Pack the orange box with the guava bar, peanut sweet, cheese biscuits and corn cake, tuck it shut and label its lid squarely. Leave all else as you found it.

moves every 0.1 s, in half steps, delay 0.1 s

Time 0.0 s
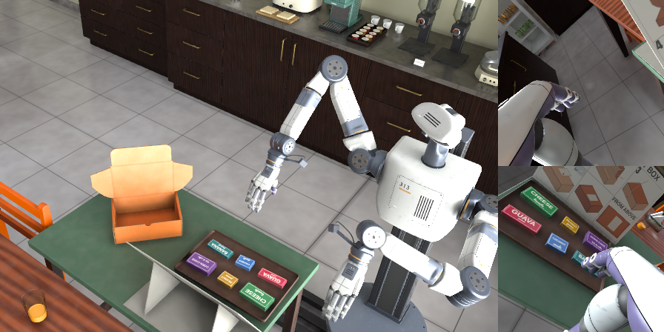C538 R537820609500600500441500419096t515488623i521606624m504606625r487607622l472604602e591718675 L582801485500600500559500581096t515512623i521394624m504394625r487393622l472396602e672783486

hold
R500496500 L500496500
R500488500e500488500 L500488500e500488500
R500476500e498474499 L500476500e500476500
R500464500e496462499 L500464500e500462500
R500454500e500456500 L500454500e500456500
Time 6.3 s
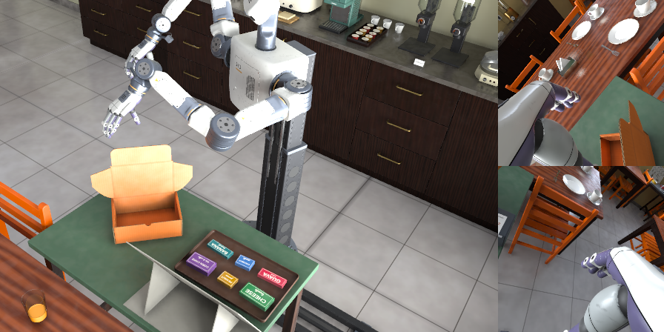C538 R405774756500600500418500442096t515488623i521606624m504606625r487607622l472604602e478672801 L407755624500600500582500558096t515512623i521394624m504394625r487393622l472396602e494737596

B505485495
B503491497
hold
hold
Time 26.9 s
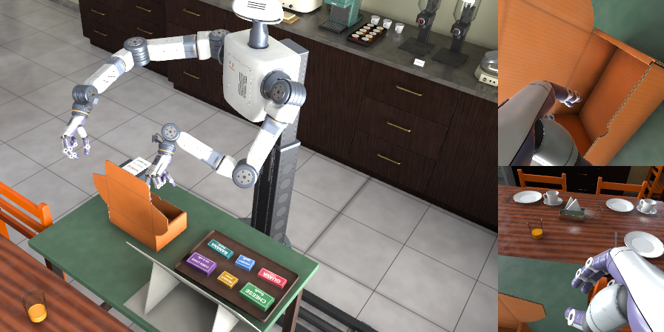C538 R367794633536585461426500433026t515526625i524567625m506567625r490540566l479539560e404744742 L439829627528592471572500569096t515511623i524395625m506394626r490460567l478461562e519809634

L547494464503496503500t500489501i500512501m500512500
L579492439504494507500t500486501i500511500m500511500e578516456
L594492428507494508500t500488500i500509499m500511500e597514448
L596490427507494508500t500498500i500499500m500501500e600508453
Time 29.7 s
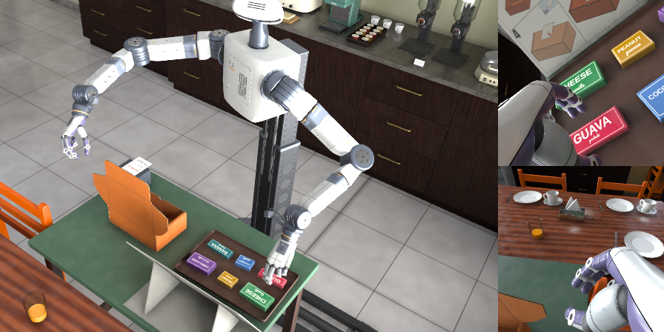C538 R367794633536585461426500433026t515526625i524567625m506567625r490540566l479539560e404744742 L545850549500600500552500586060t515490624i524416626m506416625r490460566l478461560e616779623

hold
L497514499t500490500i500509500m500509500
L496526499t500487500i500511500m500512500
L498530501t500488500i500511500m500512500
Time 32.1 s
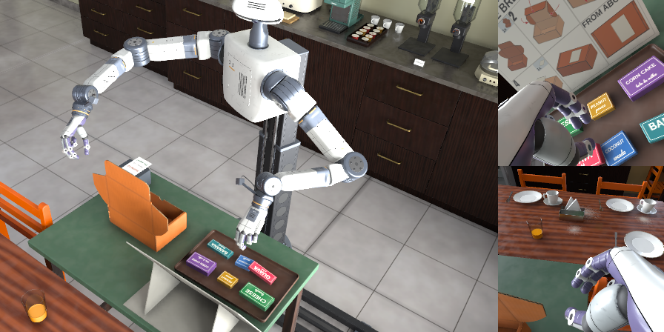C538 R367794633536585461426500433026t515526625i524567625m506567625r490540566l479539560e404744742 L517827564500600500553500584021t515471624i523435625m506435625r490460564l479461558e609781614

Lr500500502
L502500499500500500500
L521512487503502503500t500512500i500488500m500488500
L551528469507506508500t500519500i500481500m500481500
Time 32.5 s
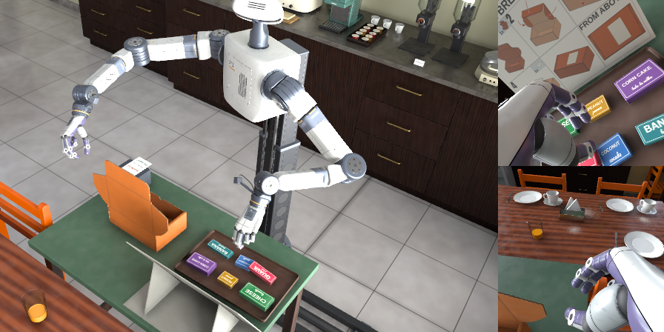C538 R367794633536585461426500433026t515526625i524567625m506567625r490540566l479539560e404744742 L516827565500600500554500584024t515473624i524434626m506434625r490460566l478461559e608782613

L574542457508506512500t500516500
L576544455509506514500
L563542461506506513500
L547538470505504509500
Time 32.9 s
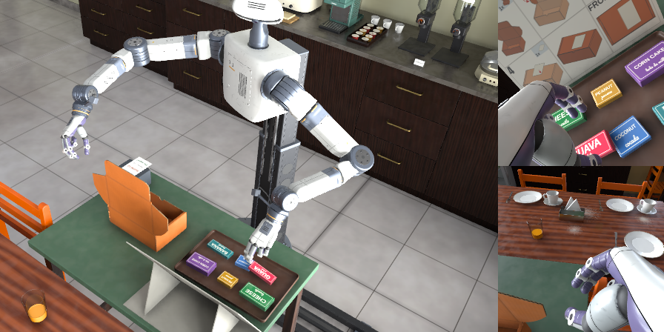C538 R367794633536585461426500433026t515526625i524567625m506567625r490540566l479539560e404744742 L529835557492599506557499582060t515490625i524416626m506416625r490460566l478461559e615777619

L530536482
L519536488501502502500
L511536494501502502500
L507536496
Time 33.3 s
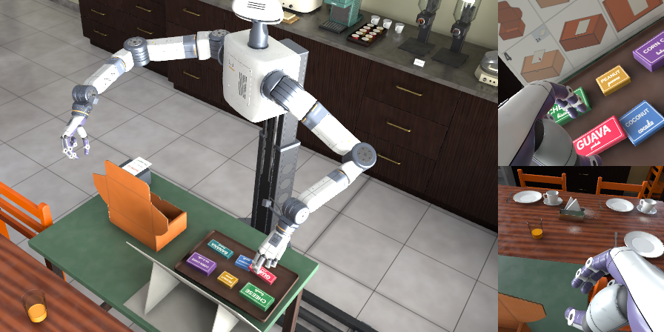C538 R367794633536585461426500433026t515526625i524567625m506567625r490540566l479539560e404744742 L535842553489599508559500581060t515491625i524416626m506416625r490460566l478461559e617774620

L505526496
L502514499
hold
hold
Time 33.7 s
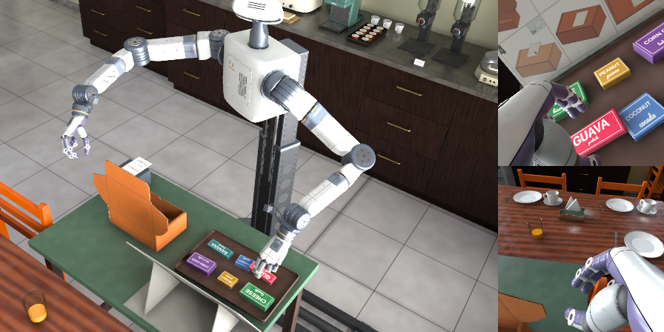C538 R367794633536585461426500433026t515526625i524567625m506567625r490540566l479539560e404744742 L536847553488599508559500581060t515491625i524416626m506416625r490460566l478461559e616776620

hold
L500520500t500491500i500507500m500507500
L500538500t500486500i500511500m500512500
L500538500t500487500i500512500m500512500
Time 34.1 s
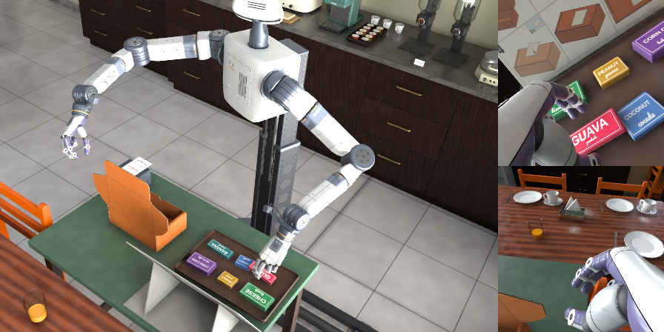C538 R367794633536585461426500433026t515526625i524567625m506567625r490540566l479539560e404744742 L536849553489599508559500581052t515486625i524420626m506420625r490460566l478461559e616776620

L499524498t500489500i500513500m500512500
L500512500t500498499i500503499m500502499
Lt501493498i499502499m500502499r500499498l501500498
Lt501487497i499504499m500504498r500500497
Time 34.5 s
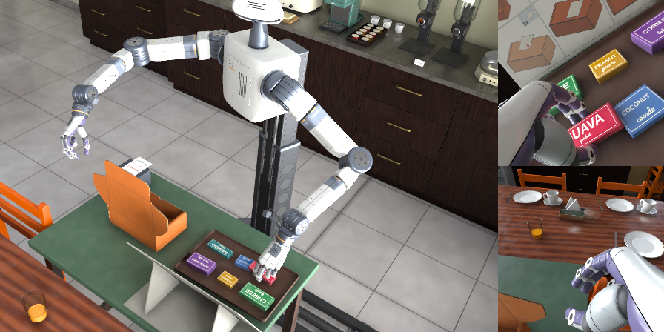C538 R367794633536585461426500433026t515526625i524567625m506567625r490540566l479539560e404744742 L536853553488599508559500581034t515477625i524429625m506429625r490460566l478461559e615778620

Lt501487497i499506499m500506498r500500497l501500497
Lt501487497i499508498m500508498r500500497
Lr500500497l500500498
Lr500500497l500500498
L498484501r500500497l500500498
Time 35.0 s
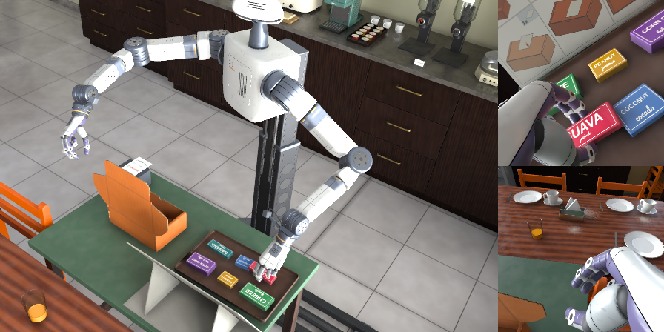C538 R367794633536585461426500433026t515526625i524567625m506567625r490540566l479539560e404744742 L536853553488599508559500581031t515476624i524429625m506429625r490460561l479461556e615779620

L496452501
L482422510497500497500r500499498l500499498
L463410522493500492500
L443414533491500486500e491502486
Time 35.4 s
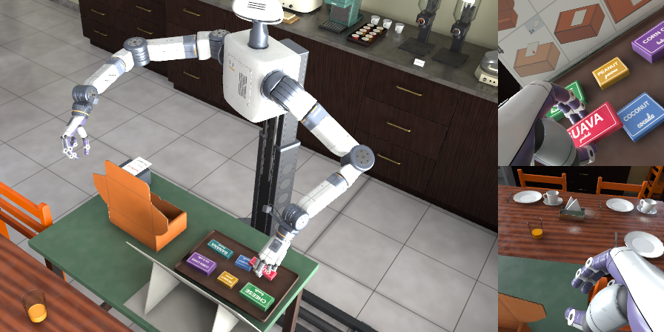C538 R367794633536585461426500433026t515526625i524567625m506567625r490540566l479539560e404744742 L535845554489599508559500581031t515476624i523430625m506430625r490460558l479460553e616776620

L430422537491500486500i500507499r500499498l500499498e478506469
L419438543492500488500e466512460
L413458549493500492500e452522456
L406478553r499498499
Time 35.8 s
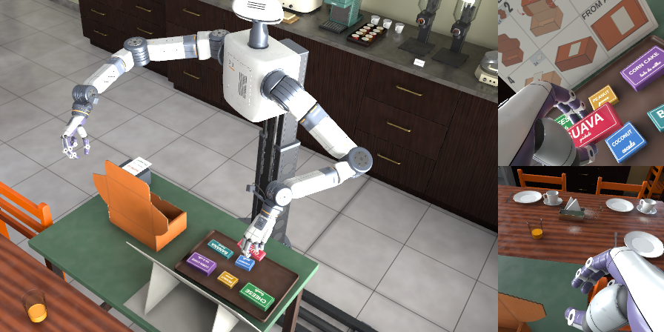C538 R367794633536585461426500433026t515526625i524567625m506567625r490540566l479539560e404744742 L522830561498600502559500581031t515476624i524430625m507430625r490459556l478459551e613778616

L401490557
L397498558
L395500559502502499500
L395502559
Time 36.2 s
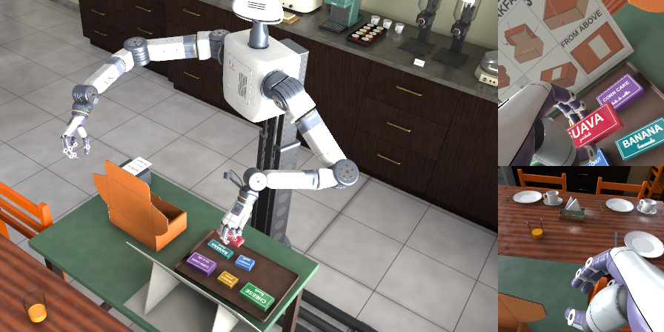C538 R367794633536585461426500433026t515526625i524567625m506567625r490540566l479539560e404744742 L503827571500600500559500581031t515476624i524430625m507430625r490457556l478459551e599786608

L395502559
L397502558
L395500559
L395502559
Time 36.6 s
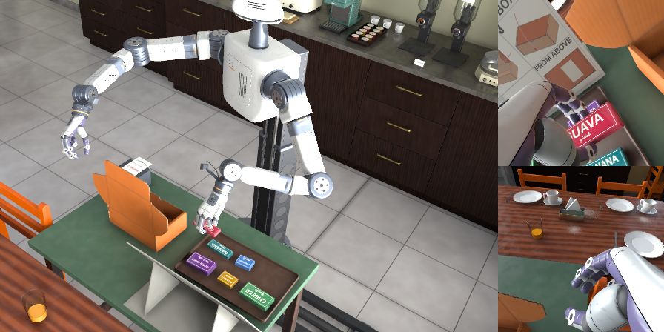C538 R367794633536585461426500433026t515526625i524567625m506567625r490540566l479539560e404744742 L482827583500600501559499581031t515476624i524430625m507430625r490457556l478459551e578799607

L396502561
L398502560
L399500558
L397500558
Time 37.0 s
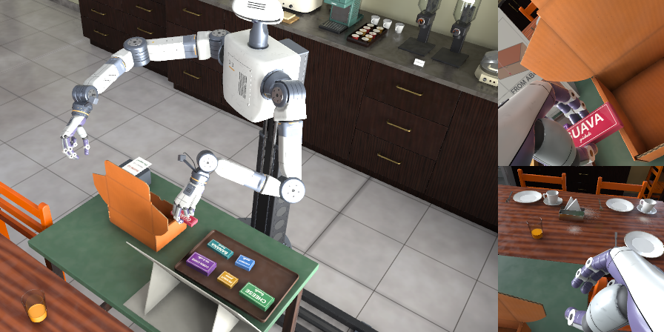C538 R367794633536585461426500433026t515526625i524567625m506567625r490540566l479539560e404744742 L461828595500600501559499580031t515476624i524430625m507430625r490457556l478459551e555807612

L397500558499502503500
L397502558e400498530
L398502560e401484517
L399500558500500500500e401472511
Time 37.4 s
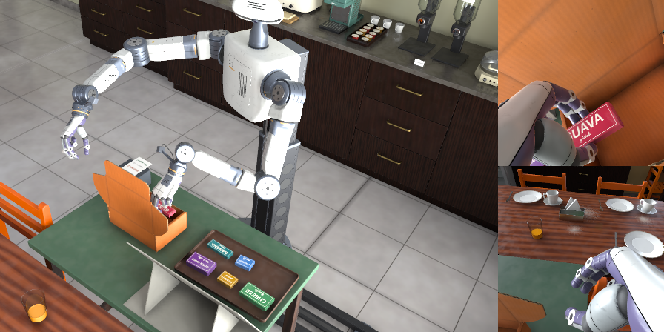C538 R367794633536585461426500433026t515526625i524567625m506567625r490540566l479539560e404744742 L441828606500600500560500580031t515476624i524430625m507430625r490457556l478459551e534808618

L399500558e402470523
L419500547
L456500527
hold
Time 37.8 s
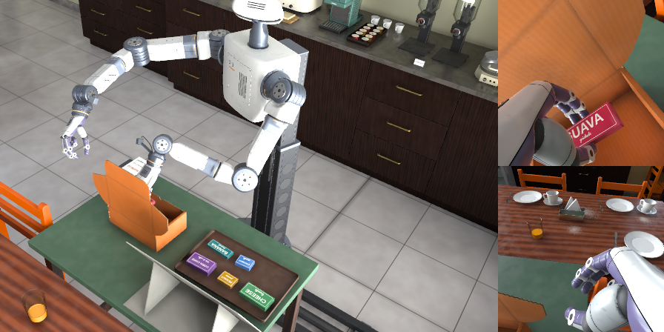C538 R367794633536585461426500433026t515526625i524567625m506567625r490540566l479539560e404744742 L421828617500600500560500580031t515476624i524430625m507430625r490457556l478459551e515803622

hold
hold
hold
hold
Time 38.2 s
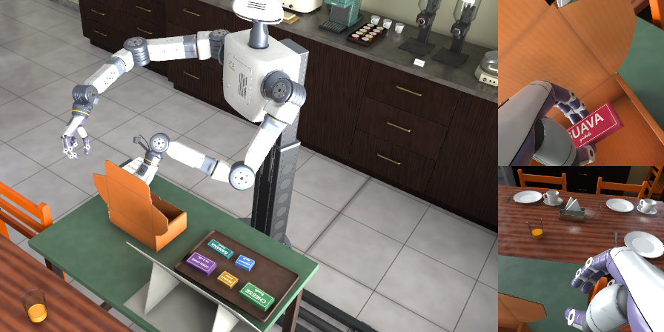C538 R367794633536585461426500433026t515526625i524567625m506567625r490540566l479539560e404744742 L420828618500600500560500580031t515476624i524430625m507430625r490457556l478459551e514803623

L498532501
L500564500
L503584501
L500582500500502500500
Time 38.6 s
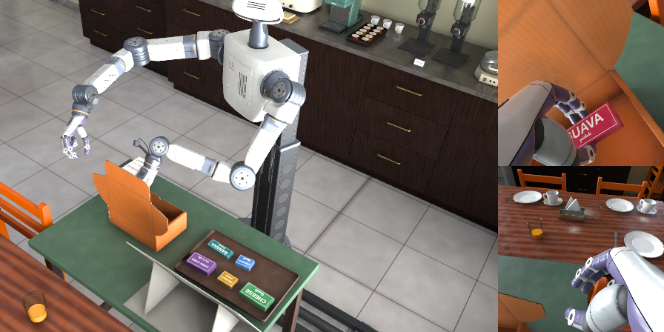C538 R367794633536585461426500433026t515526625i524567625m506567625r490540566l479539560e404744742 L420834618500600500560500580031t515476624i524430625m507430625r490457556l478459551e515804624

L499578503
L498568501
L501554502
L502538499e503502501
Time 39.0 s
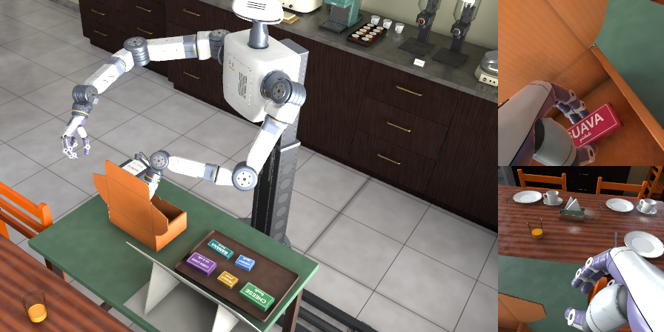C538 R367794633536585461426500433026t515526625i524567625m506567625r490540566l479539560e404744742 L419850618500600500561500579031t515476624i524430625m507430625r490457556l478459551e518806627

L500520500e499500498
Le499498496
L500500500
hold
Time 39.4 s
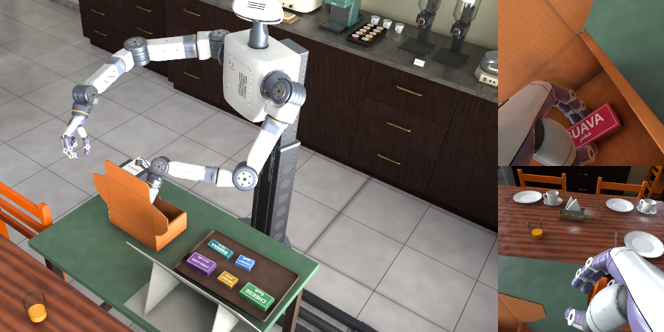C538 R367794633536585461426500433026t515526625i524567625m506567625r490540566l479539560e404744742 L420855618500600500561500579031t515476624i524430625m507430625r490457556l478459551e518807627

hold
Lt501493499i499503499m500503499
Lt501500500i500501500m500501500
Lt500502500i500498500m500498500
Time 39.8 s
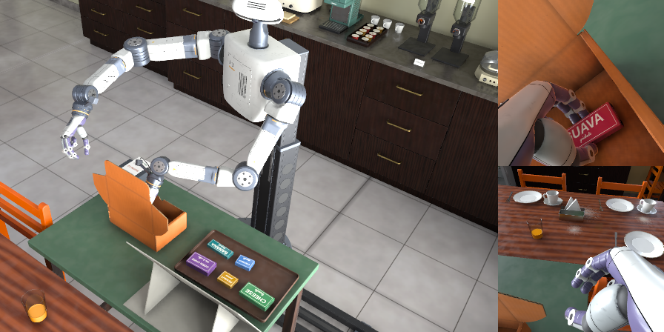C538 R367794633536585461426500433026t515526625i524567625m506567625r490540566l479539560e404744742 L420855618500600500561500579032t515476624i524429625m507429625r490457556l478459551e518806627

Lt500504500i500496500m500496500
Lt499510500i500489500m500489500r500501502l500501501
Lt500517500i500484500m500484500r501504503l501502505
Lt500514500r500501505l501502505
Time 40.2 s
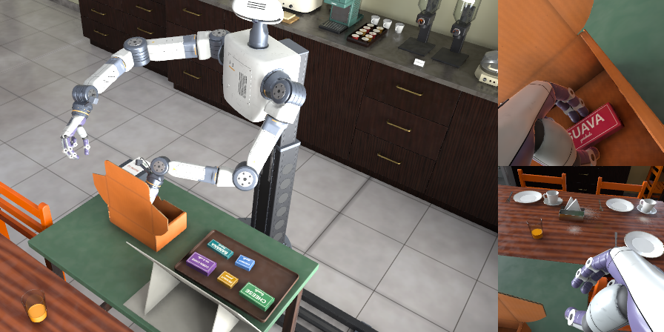C538 R367794633536585461426500433026t515526625i524567625m506567625r490540566l479539560e404744742 L420855618500600500561500579049t515484624i524421625m507421625r490458557l478459552e518806627

Lr500501504l500501502
Lt500502500r500499505l500500504
hold
Lr500500503l501500503
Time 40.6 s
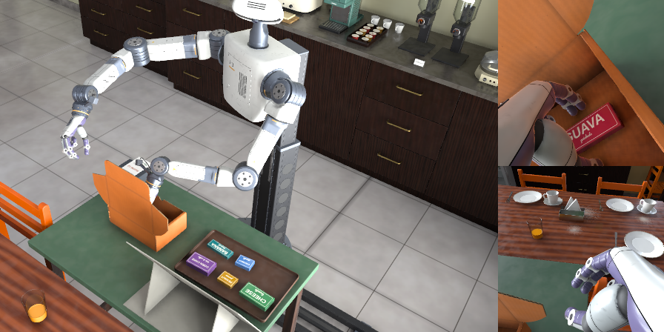C538 R367794633536585461426500433026t515526625i524567625m506567625r490540566l479539560e404744742 L420855618500600500561500579069t515495624i524412625m507412625r490459563l478461557e518806627

L500498500r500500502
L500476500l500500501
L500436500r500501501
L500404500
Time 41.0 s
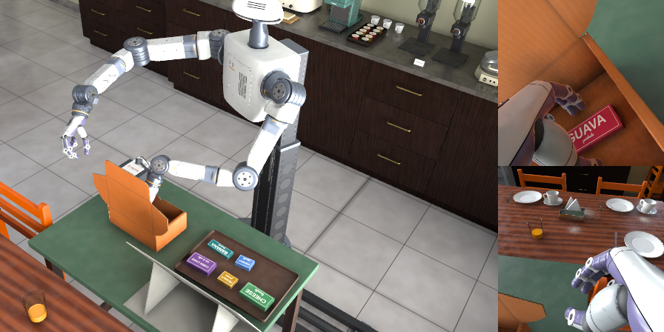C538 R367794633536585461426500433026t515526625i524567625m506567625r490540566l479539560e404744742 L420852618500600500561500579069t515495625i524411625m507412625r490459565l479461559e518806627

L502392499
L514406491499500498500
L533426477e512492467
L559452460
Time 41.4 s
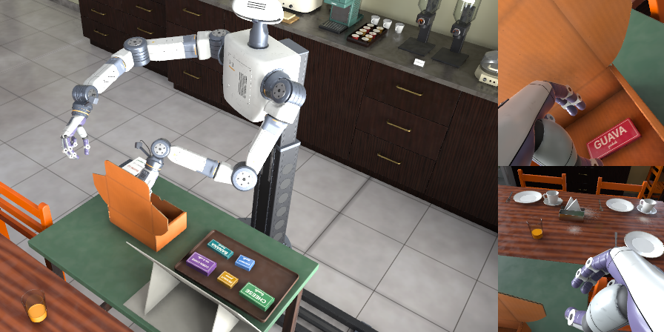C538 R367794633536585461426500433026t515526625i524567625m506567625r490540566l479539560e404744742 L421832617500600500561500579069t515495625i524411625m507412625r490460566l478461560e517804624

L583474444
L597490435
L600496432500498500500
L599496435
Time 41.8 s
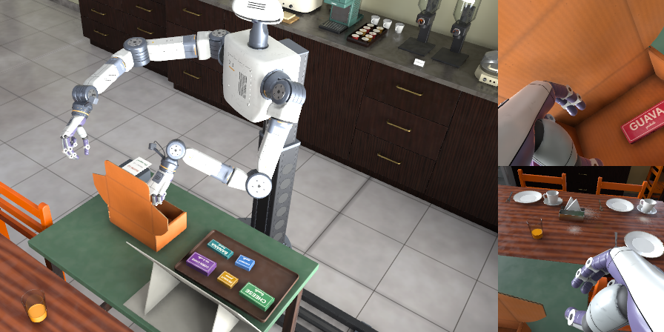C538 R367794633536585461426500433026t515526625i524567625m506567625r490540566l479539560e404744742 L438827606500600500561500580069t515495625i524411625m507412625r490460566l478461560e529805616

L601496434e604490456
L599496435e604482456
L600496432e605474462
L599496430e607470468
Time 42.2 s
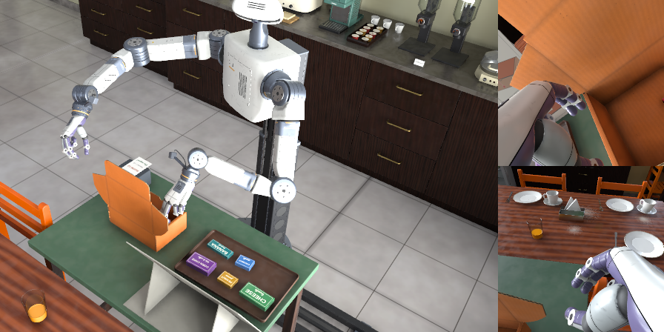C538 R367794633536585461426500433026t515526625i524567625m506567625r490540566l479539560e404744742 L458827593500600500560500580069t515495625i524411625m507412625r490460566l478461560e550804607

L595496430e604462471
L591498424e600454472
L587500417e595448476
L583502412e588444478
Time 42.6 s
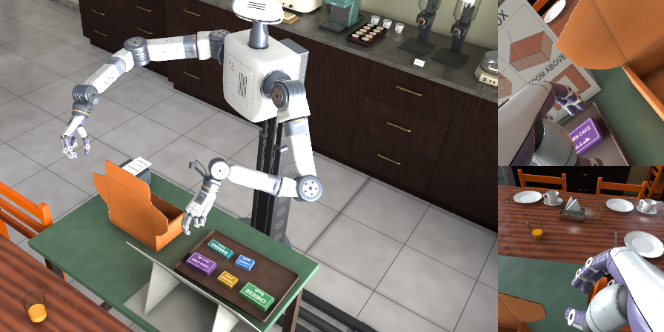C538 R367794633536585461426500433026t515526625i524567625m506567625r490540566l479539560e404744742 L476826579500600500560500580069t515495625i524411625m507412625r490460566l478461560e571797602

L578504410500498500500e578442481
L571514414
L565528420
L557548429
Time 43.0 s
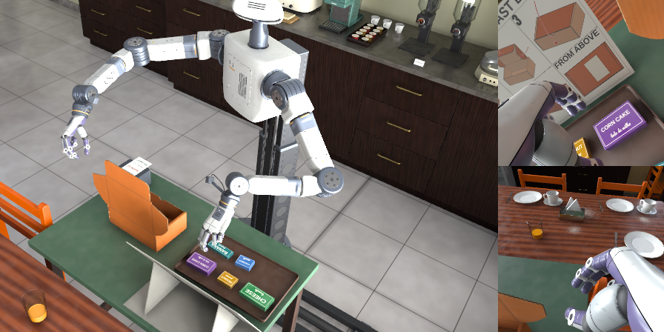C538 R367794633536585461426500433026t515526625i524567625m506567625r490540566l479539560e404744742 L492828561500600500559500580069t515495625i524411625m507412625r490460566l478461560e587786598

L549564438
L545578445
L542586449
L532572462
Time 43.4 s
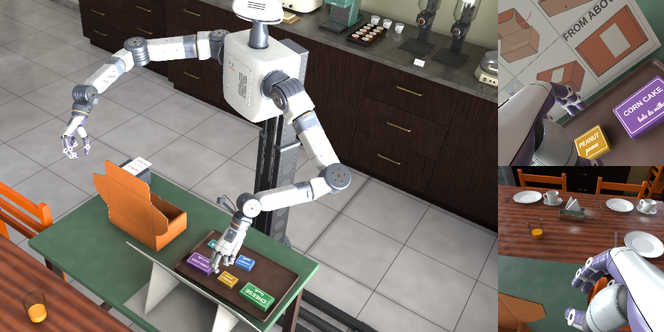C538 R367794633536585461426500433026t515526625i524567625m506567625r490540566l479539560e404744742 L502841549500600500559500580069t515495625i524411625m507411625r490460566l478461560e593783599

L517538480
hold
L501500502
hold
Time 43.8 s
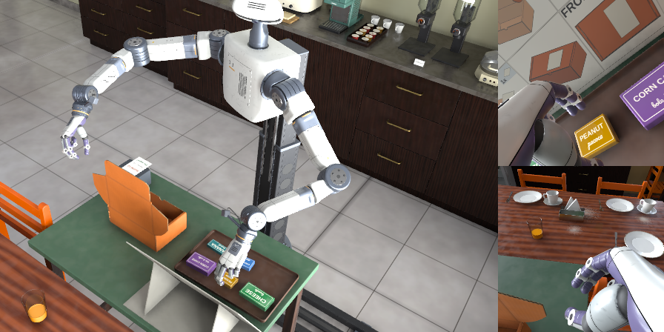C538 R367794633536585461426500433026t515526625i524567625m506567625r490540566l479539560e404744742 L505848545500600500559500580069t515495625i524411625m507412625r490460566l478461560e593784601

L500504500t500495500i500506500m500506500
L500520500t500488500i500512500m500512500
L499538503i500512500m500512500
L499538504t500490500i499512500m500512500
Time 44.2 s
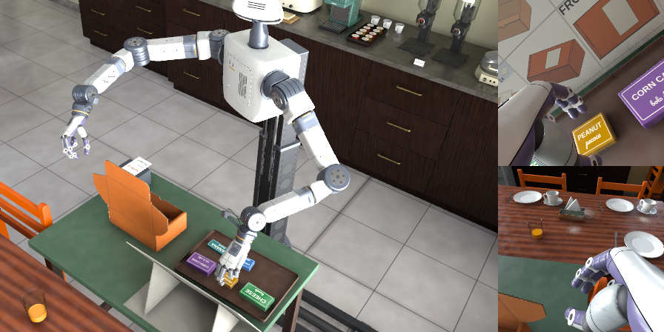C538 R367794633536585461426500433026t515526625i524567625m506567625r490540566l479539560e404744742 L505851546500600500559500580052t515487625i524420625m507420625r490460566l478461560e593785601

L498524501499500498500t500491500i499505500m500505500
L500510500t500502500i499500500m499500500
Lt500496499i500501499m499501499
Lt501491498i500505499m500505498r500500497l501500497
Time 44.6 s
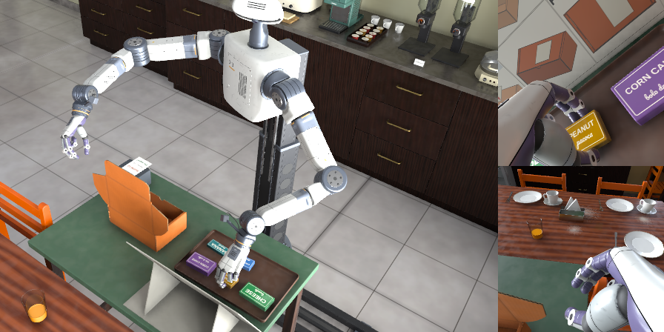C538 R367794633536585461426500433026t515526625i524567625m506567625r490540566l479539560e404744742 L505855546501600500559500580044t515484625i523425625m506425625r490460566l478461560e591787603

Lt501486497i500507499m500507498
Lr500500497
Lt500486498i499508499m500508499r500500497l501499498
Lr500500497l501499498
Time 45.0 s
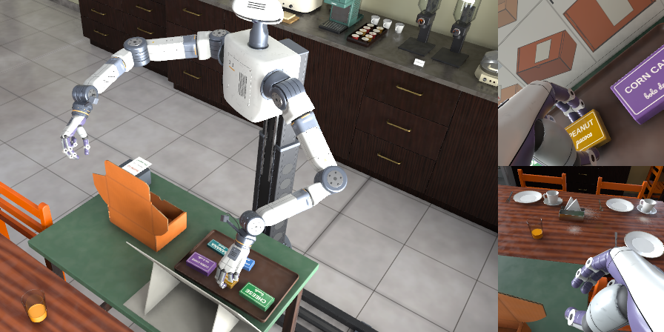C538 R367794633536585461426500433026t515526625i524567625m506567625r490540566l479539560e404744742 L505855546501600500559500580041t515482624i524426625m506426625r490460562l479461557e591788603

L500484500r500500497l500500498
L497456503t501486498r500500497l500500498
L489428512
L477414526r500499498l500499498
